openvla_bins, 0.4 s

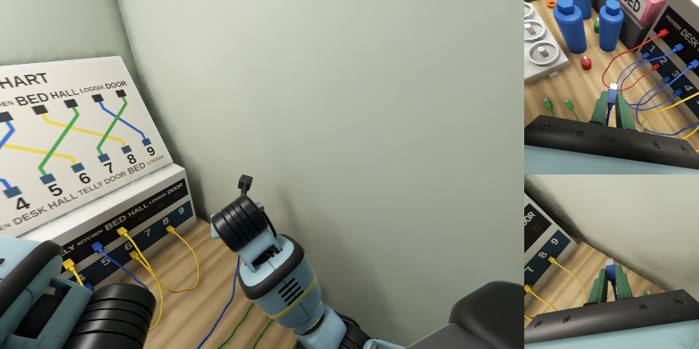R -59 128 559, -11 24 96, 99 -7 13, 15. L -291 302 292, -66 68 32, -16 -54 82, 15. Base. Head -22 34. Camera 602, 0 -83 -56

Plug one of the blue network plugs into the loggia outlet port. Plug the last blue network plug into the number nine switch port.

123 126 130 128 121 123 0 128 123 135 128 134 132 0 128 128 128 128 128
